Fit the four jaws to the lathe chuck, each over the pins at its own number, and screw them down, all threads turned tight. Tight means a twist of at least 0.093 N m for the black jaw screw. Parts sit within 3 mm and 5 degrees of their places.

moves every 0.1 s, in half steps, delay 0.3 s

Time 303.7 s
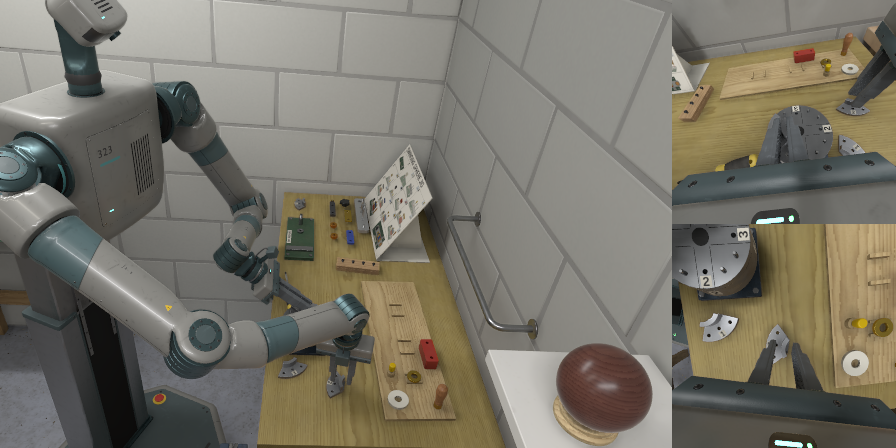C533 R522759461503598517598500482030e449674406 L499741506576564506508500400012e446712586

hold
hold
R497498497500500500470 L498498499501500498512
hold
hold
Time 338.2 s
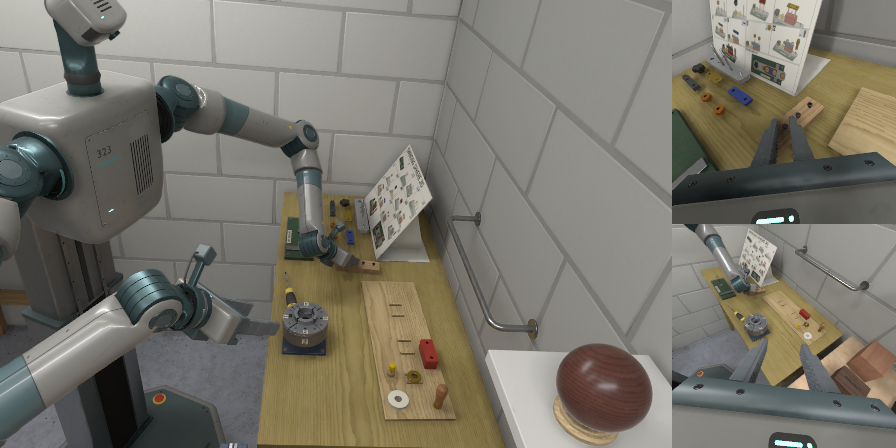C533 R477668418550564559577500436060e375654337 L534757585553561559574500433021e481664610

hold
L497498500
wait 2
L499486502
L498472499
L494454492499496502500
L487440481500490503500
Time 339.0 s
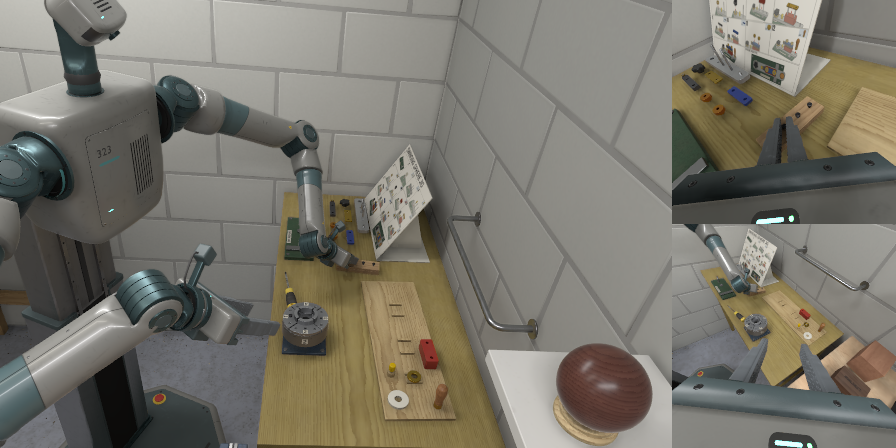C533 R477668418550564559577500436060e375654337 L534757585553561559574500433010e481664610

L475428455502484504500
L464422431503480505500
L461432425505480507500
L463444432506482505500e537508440
L467456440505484504500e547488435
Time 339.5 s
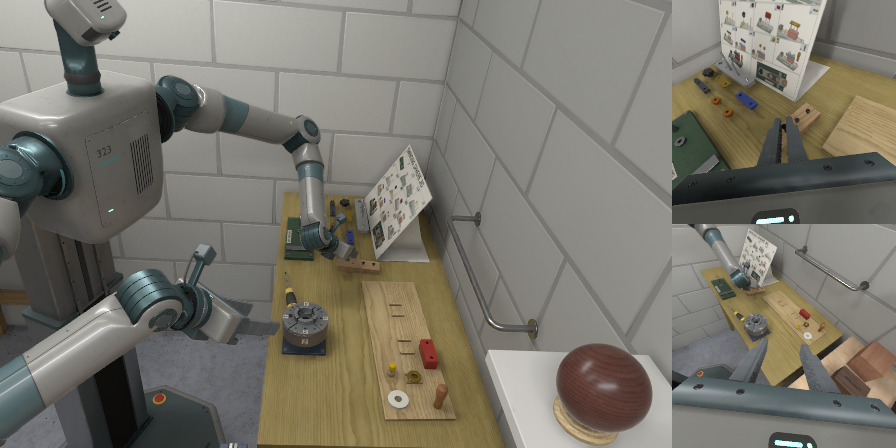C533 R477668418550564559577500436060e375654337 L532747581549562561577501436010e483660611

L467460443503484503500e563456425
L460456432502482504500e581426398
L449450415502476504500e587410372
L439446396502470504500e578418351
L432450380500464503500e564428337
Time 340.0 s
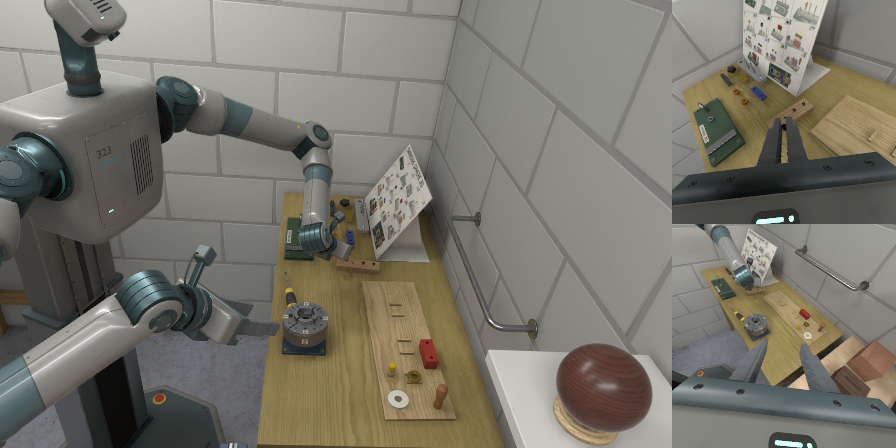C533 R477668418550564559577500436060e375654337 L525735566538562568585506447010e492659598

L428464366499462502500e549436327
L432478357496462499500e534438314
L438494351495464496500e518438308
L447506348497466495500e499450308
L456516350497470495500e483486331
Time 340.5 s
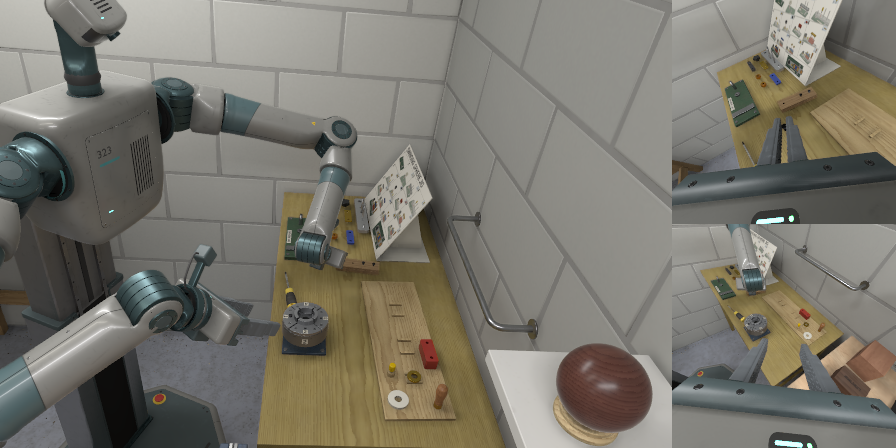C533 R477668418550564559577500436060e375654337 L512725542521563575594507467010e508641565

L466522354498474493500
L472532369501478493500
L477538391501482493500
L483542421501486496500
L492544454501490496500
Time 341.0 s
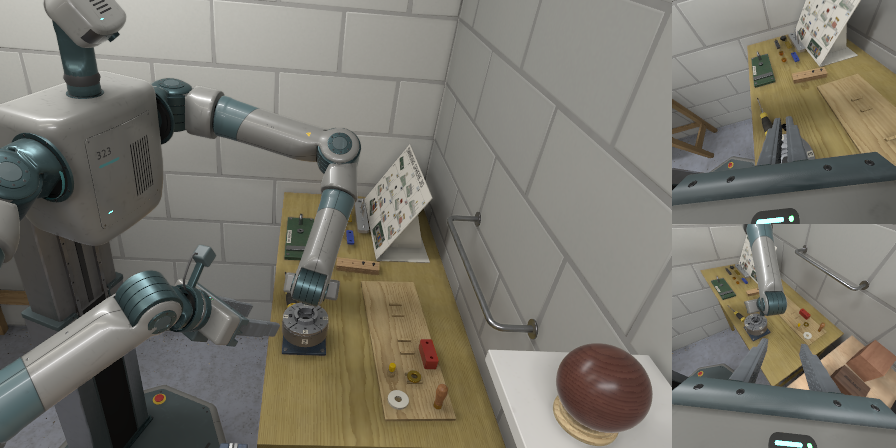C533 R477668417550564559577500436060e375654337 L501726508504563577600504492010e508635525

L495538481
L498526496
hold
hold
hold
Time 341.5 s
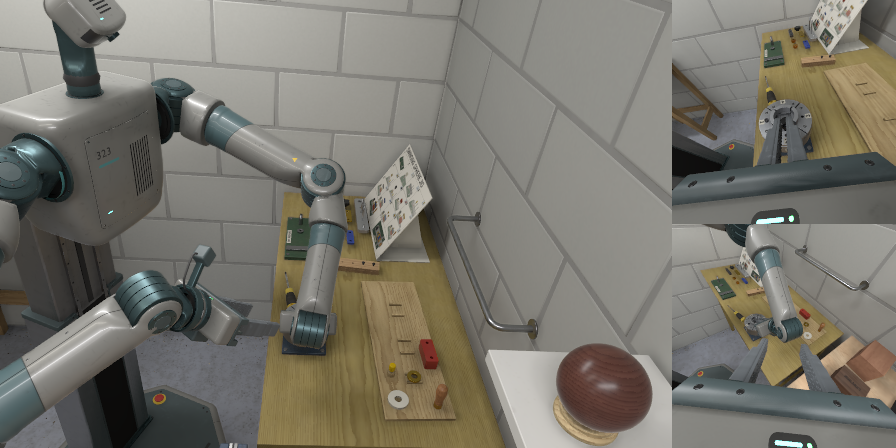C533 R477668418550564559577500436060e375654337 L497735491498561579600500503010e500646509

hold
hold
hold
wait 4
L499500504
hold
